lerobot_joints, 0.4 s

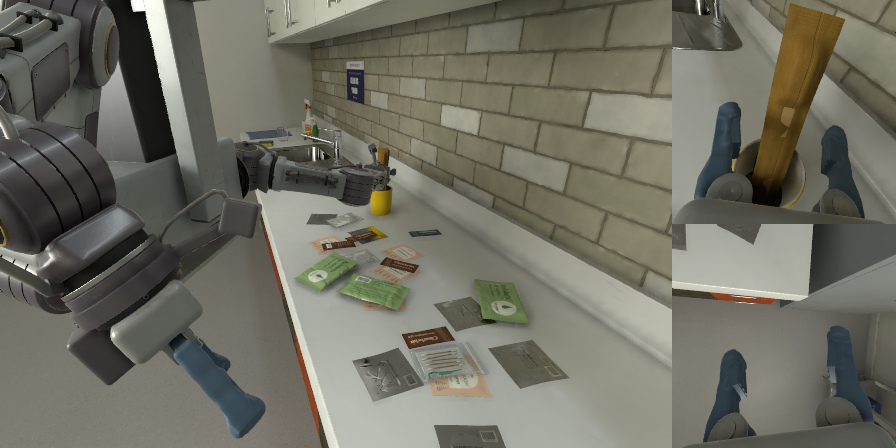R joints 170 -18 -55 124 -57 -32 117, 344 -318 313, 48 10 -87, 74 -58 34, 72. L joints 76 16 -78 79 -2 4 -79, 255 764 156, -6 97 -22, 100 6 -1, 72. Torso joints 541. Base. Camera 488 -474 531, -29 86 -42, 95 30 -4
{"right_j1.pos": 169.5, "right_j2.pos": -18.2, "right_j3.pos": -55.2, "right_j4.pos": 124.2, "right_j5.pos": -56.6, "right_j6.pos": -32.1, "right_j7.pos": 116.9, "right_grip.pos": 100, "left_j1.pos": 76.2, "left_j2.pos": 16.2, "left_j3.pos": -78.4, "left_j4.pos": 78.9, "left_j5.pos": -2.2, "left_j6.pos": 4.1, "left_j7.pos": -79.4, "left_grip.pos": 100, "t1.pos": 541.4, "forward.pos": 0.0, "left.pos": 0.0, "turn_left.pos": 0.0}

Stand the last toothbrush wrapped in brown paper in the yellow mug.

{"right_j1.pos": 169.5, "right_j2.pos": -18.2, "right_j3.pos": -55.2, "right_j4.pos": 124.2, "right_j5.pos": -56.6, "right_j6.pos": -32.1, "right_j7.pos": 116.9, "right_grip.pos": 100, "left_j1.pos": 80.9, "left_j2.pos": 6.0, "left_j3.pos": -81.4, "left_j4.pos": 93.1, "left_j5.pos": -4.7, "left_j6.pos": 7.3, "left_j7.pos": -82.3, "left_grip.pos": 100, "t1.pos": 541.5, "forward.pos": -0.1, "left.pos": 0.1, "turn_left.pos": 0.0}
